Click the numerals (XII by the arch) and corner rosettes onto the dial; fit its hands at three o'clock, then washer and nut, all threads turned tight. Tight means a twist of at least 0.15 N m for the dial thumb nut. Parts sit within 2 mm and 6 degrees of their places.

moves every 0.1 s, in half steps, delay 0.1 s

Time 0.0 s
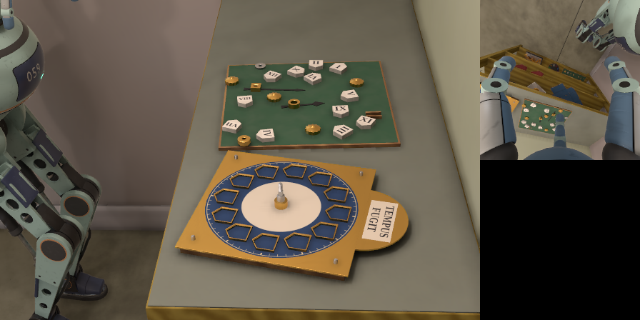C535 R397626564500600499518501598142t500418647i571541647m429541647e357529634

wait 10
B501499500
B504496500
B507491501
B511487501
B514483501
B518479501
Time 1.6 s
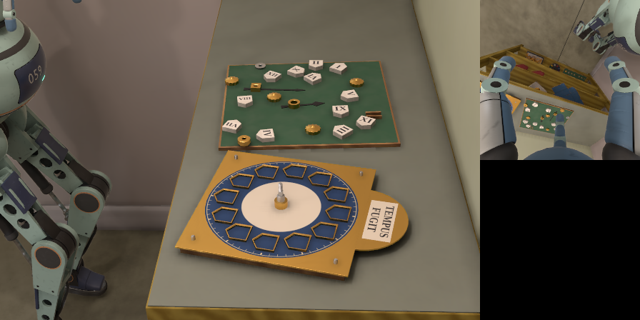C535 R400626560500600499518501598142t500418647i571541647m429541647e361529628

B521475501
B523472502
B526469502
B528467502
B530465502
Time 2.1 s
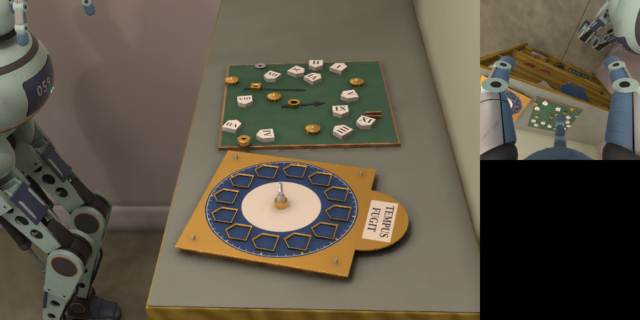C535 R410626543500600499517501599142t500418647i571541647m429541647e371529610

B530464502
B532462502
B532463502
B532463503
B531463503
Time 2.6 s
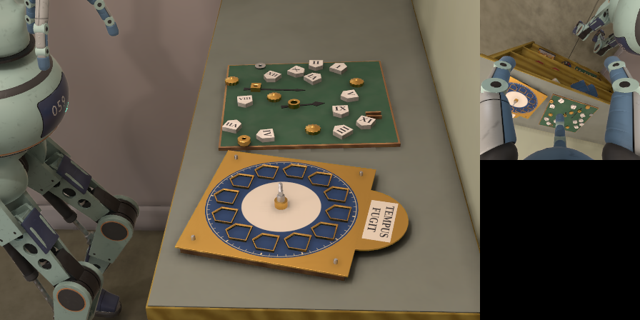C535 R424626521500600499516501599142t500418647i571541647m429541647e385529587

B530463502
B529465502
B528467502
B526469502
B523472501
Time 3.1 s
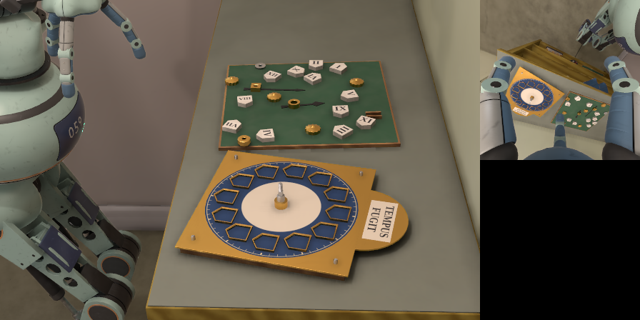C535 R437626500500600499516501599142t500418647i571541647m429541647e397529567

B521475501
B518479501
B515483501
B511487501
B507491501
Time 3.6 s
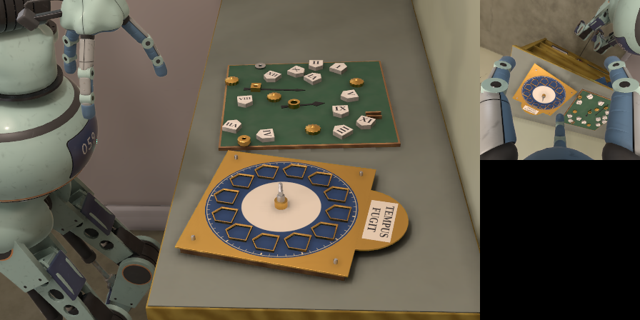C535 R446626487500600499515501599142t500418647i571541647m429541647e404529554

B504495501
hold
hold
hold
hold
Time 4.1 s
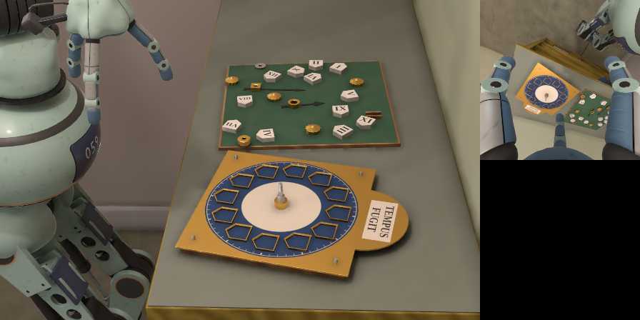C535 R447626485500600499515501599142t500418647i571541647m429541647e405529553

hold
R501502503t500505500i495497500m505497500
R504506506502502501500t500512500i490494500m510494500
R508508512502504501500t500511500i490494500m510494500
R513510516500506500500t500509499i491495499m509495499
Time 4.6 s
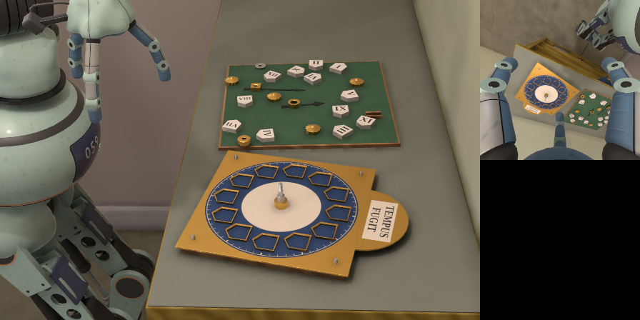C535 R447627486500600500516500599130t500427647i563536647m437536647e406529553

R517512522500506500500t500506500i491495500m509495500
R519514529500508500500t500505500i490495500m510495500
R523518535500512500500t500506500i490494500m510494500
R527518539500514500500t500507500i490494500m510494500
R531520547500514500500t500508500i490494500m510494500
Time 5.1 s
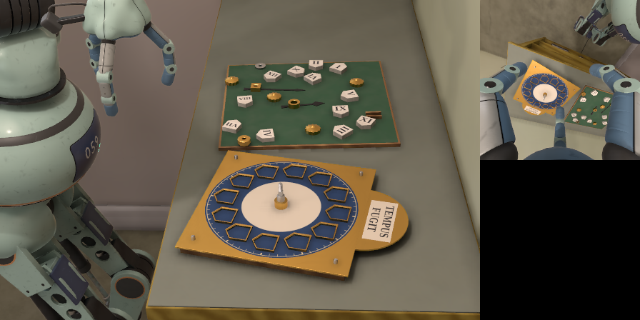C535 R453631493500600499524501597100t500438647i548528647m452528647e405529554

R535522553500516500500t500508500i490494498m510494498
R536524560503518499500t500508500i490494494m510494494
R540526566503520499500t500509500i490494490m510494490
R544526572500522500500t500509500i489494488m511494488
R549528578500524500500t500512494i490494492m510494492
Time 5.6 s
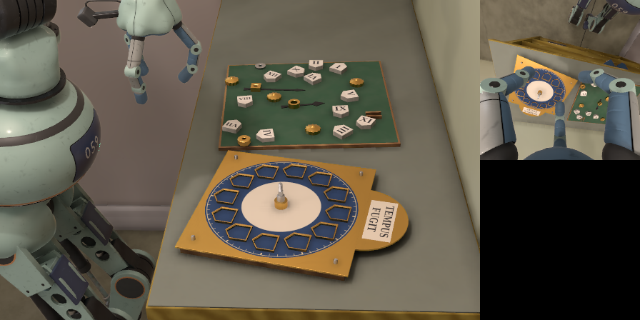C535 R463637509500600500540500592065t500451647i532518639m468518639e405529554

R551528583501526498500t500512490i497498496m503498496
R551528587501526498500t500512488i498499499m502499499
R551530592500528500500t500511491i498499499m502499499
R551530594502528501500t500507498i496498498m504498498
R553530594503528499500t500505502i487492493m513492493
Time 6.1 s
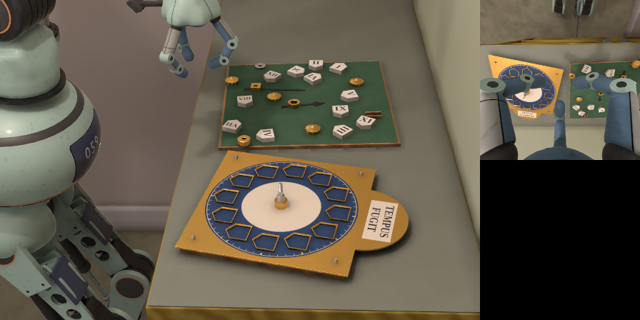C535 R477645533499600499562502579041t500470633i524514633m476514633e413531553

R550530596501528498500t500496502i500500501m501500500
R548530595501528498500t500499497i503502502m497502502
R546530594503528499500t500504496i503502502m497502502
R546530594503528499500t500503498i502502501m497502502
R543530593501526498500m498501501
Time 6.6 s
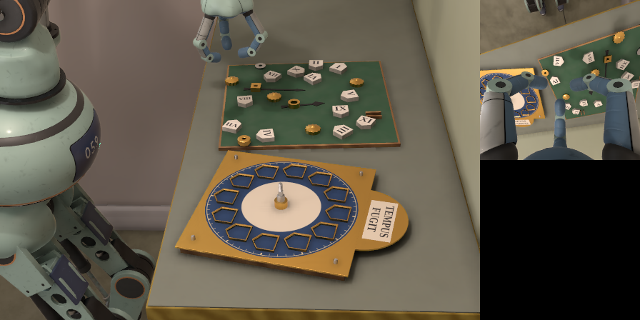C535 R490653558499600499580501560035t500473632i522513632m478513632e426535557

R538530588501524498500
R536530581503524499500i501500500
R533528574503522499500
R529526568500520500500
R525524562500516500500
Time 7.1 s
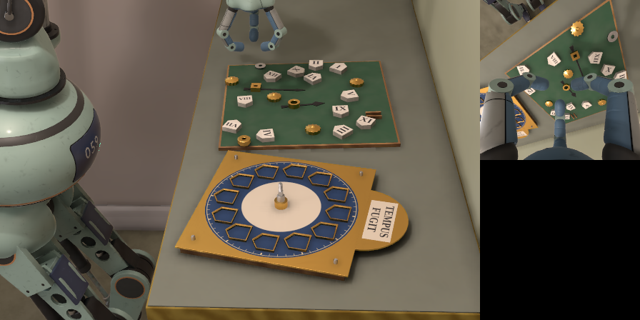C535 R499661581500600499591501541038t500473633i523513632m477514633e439541565

R521524554503514499500
R517522548503514499500
R513520542501512498500
R513518533501510498500
R508516527500508500500
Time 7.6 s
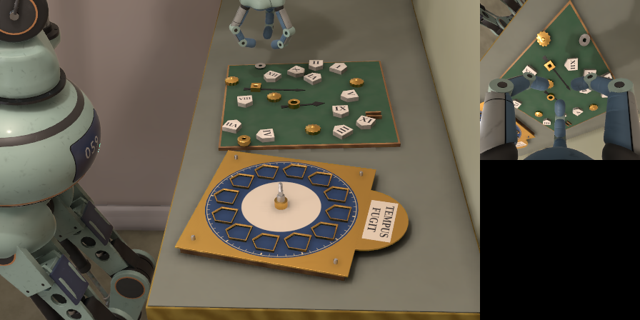C535 R504667595500600500596500529038t500473633i523513632m477514633e446546571

R507512520500506500500
R505512515
R503508508
R501506503500502500500
hold
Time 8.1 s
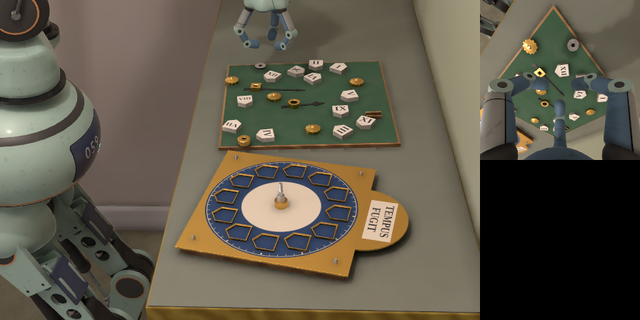C535 R506670599500600500597500525038t500473633i523513632m477514633e448549574

hold
R500500500
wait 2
R502510501
R502520501
R504526501
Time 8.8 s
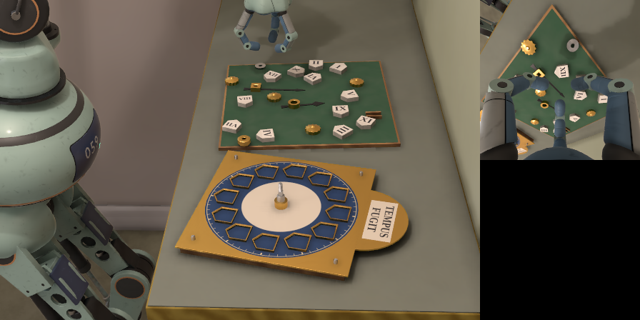C535 R506673599500600500597500525038t500473633i523513632m477514633e450550574

R504530501
R504530501
R504528501
R502522501
R502514501
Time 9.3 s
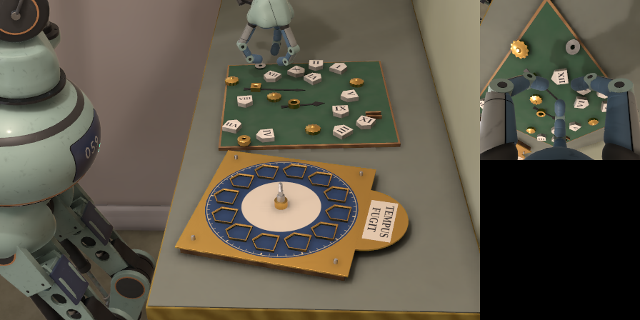C535 R507680599500600499597500525038t500473633i523513632m477514633e454554576

R500508500
hold
hold
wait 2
R500508500
R500518500
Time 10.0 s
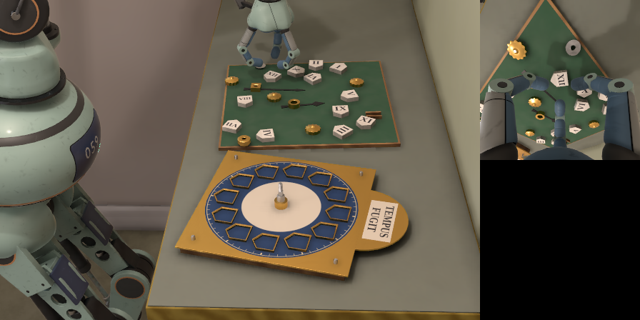C535 R507681599500600500597500525038t500473633i523513632m477514633e454554576

R500524500
R500526500
R497526501
R497524501
R500516500
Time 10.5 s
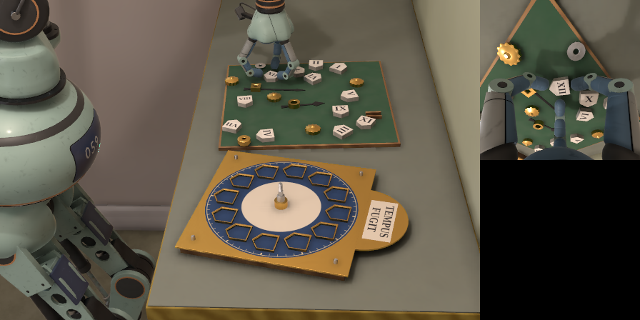C535 R507688600500600500597500525038t500473633i523513632m477514633e457558577

R500508500
R500504500
hold
R500500500500502500500
Rt500506500i496498500m504497500
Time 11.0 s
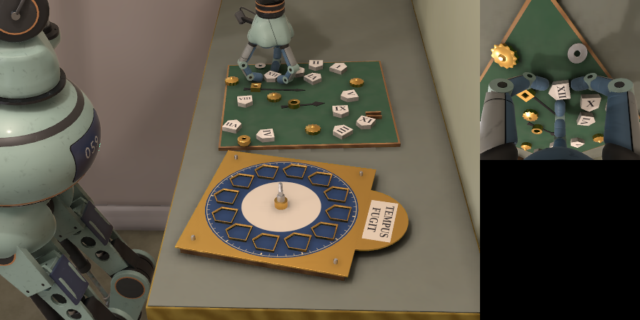C535 R507690600500600500597500524038t500473633i523513632m477514633e459559578

hold
Ri496498500m504498500
Rt500503500i496497500m505498500
Rt500500499i498498499m503499499
Rt500503497i494496496m506496496
Rt500506495i490494493m510494493
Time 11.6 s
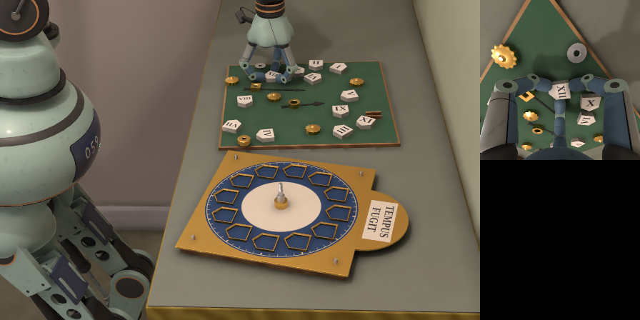C535 R507690600500600500597500524029t500478633i520511633m481511633e459559578

Ri490495493m510494493
hold
R500496500
R500492500t500505497i492495495m508496495
R500488500t500504498i494496496m506497496
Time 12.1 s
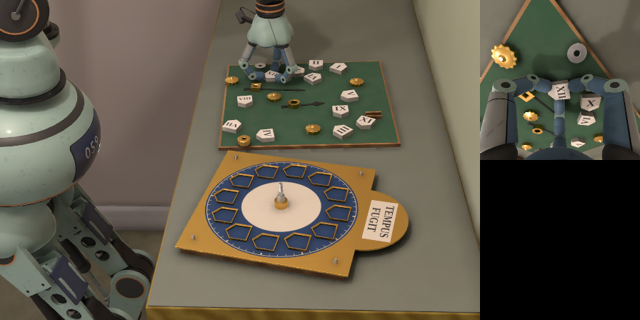C535 R507689600500600500597500524028t500478631i519511632m481510632e458559578

R500484500
R500482500
R502482501m506497497
R502486501
R500490500
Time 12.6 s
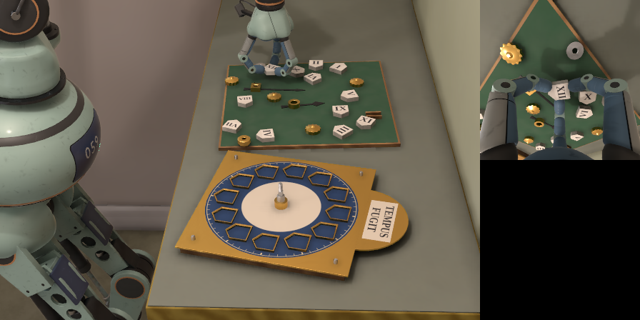C535 R507685600500600500597500524028t500478632i519511632m481510632e456556577

hold
hold
hold
R502498494
R504498484500504500500
R506496470500508500500
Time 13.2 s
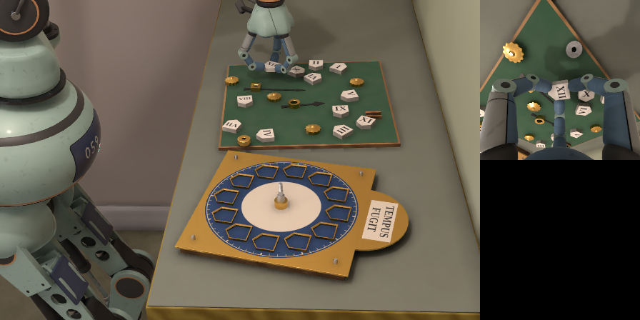C535 R507684599500600500597500523028t500478632i519511632m481510632e456556576

R508496458500510500500
R512494444500514500500
R514494428500518500500
R515494413500522500500
R521494401500526500500
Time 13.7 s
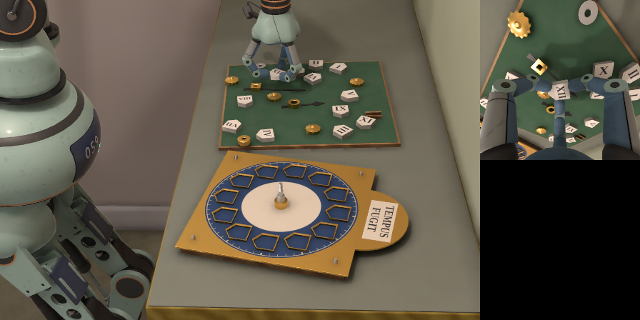C535 R510683586500600500599500512028t500478632i519511632m481510632e456554570

R521494394500530500500
R522494390498534499500
R522494392498536499500i493495495m506496496
R522494392498538499500
R522496390498538499500i492495495m507495496
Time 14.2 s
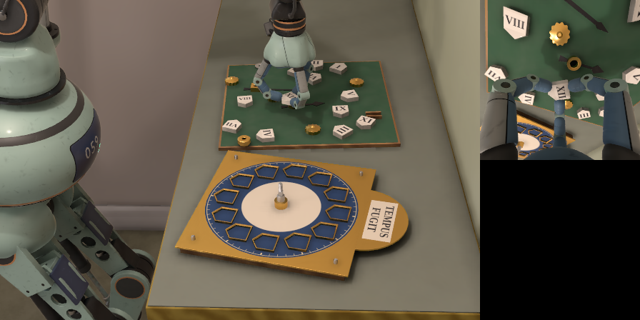C535 R516681555500600500598500480028t500478632i519511632m481510632e458555553

R524498393500538500500
R522498392499540502500t500505498
R522498390498540499500i491494494m508495496
R522500392498538499500t500506498
R522500392498536499500
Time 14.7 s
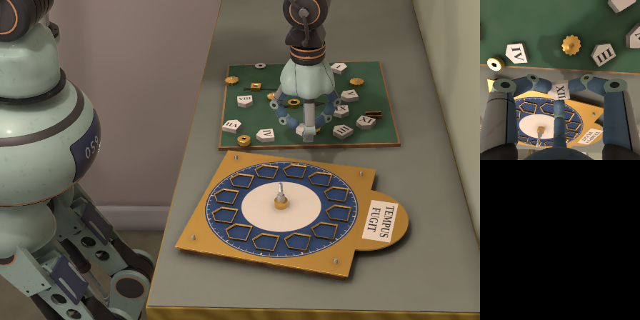C535 R522680528500600500586500449028t500478632i519510632m481510632e460559542

R522502392498534499500t500506497m509495495
R522504392498532499500
R521506399498528499500
R520506407500524500500
R516508422500520500500
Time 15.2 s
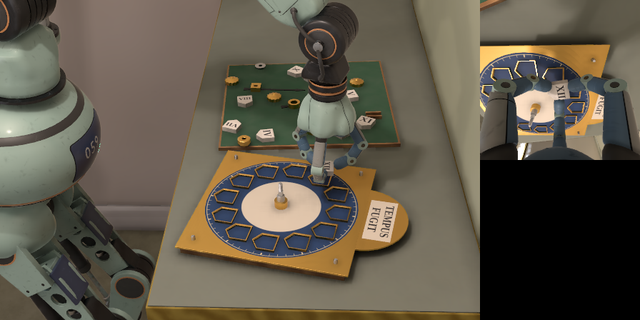C535 R528681496500600500564500423028t500478632i519510632m481510632e464570526

R513508434498516499500
R510508452498512499500
R506510468498508499500
R504510480
R501508492
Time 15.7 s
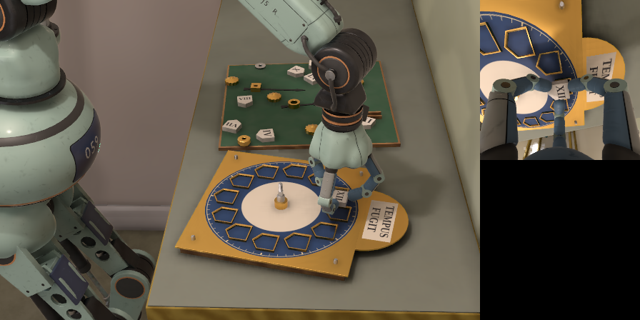C535 R531683482500600500554500416028t500478632i519510632m481510632e466578519

R501504498
R502504501
hold
hold
hold
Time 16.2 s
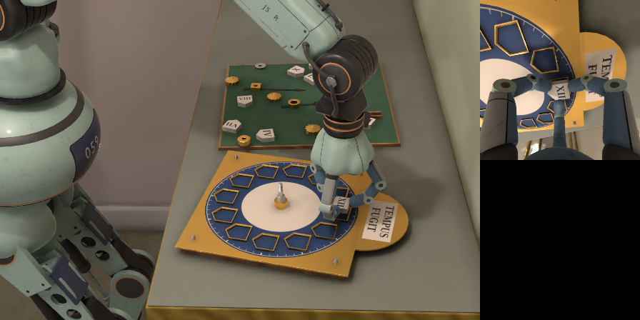C535 R531684482500600500555500416028t500478632i519510632m481510632e466578519

Ri490493493m508494495
hold
hold
R499502497
R497506497
R498506495
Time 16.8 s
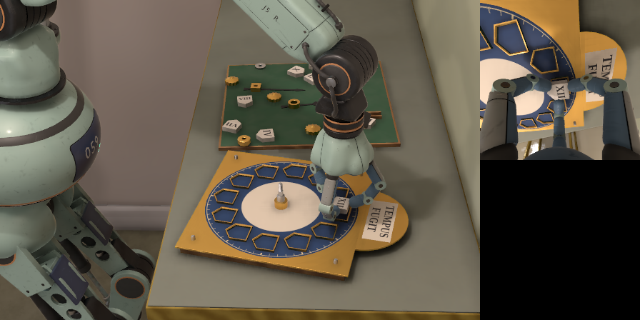C535 R531685481500600500555500416028t500477632i519510632m481509632e466578519

R498506495
R499506497
R498506499
R500504500
R500502500t500505497i493494495m507496496
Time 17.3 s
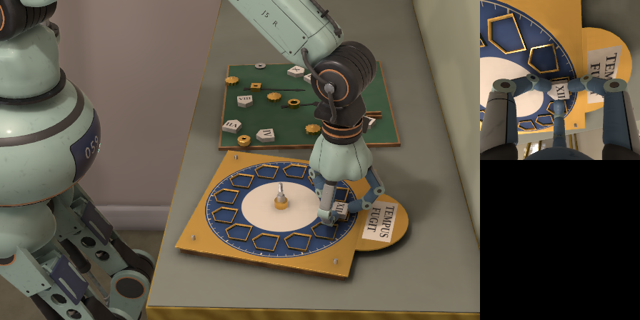C535 R530686481500600500555500416028t500477632i519510632m481509632e466579519

R500502500t500502499i498498498m502499499
Rt500499500i501501500m499500500
Rt500497500i502502500m497501500
Rt500498500
hold
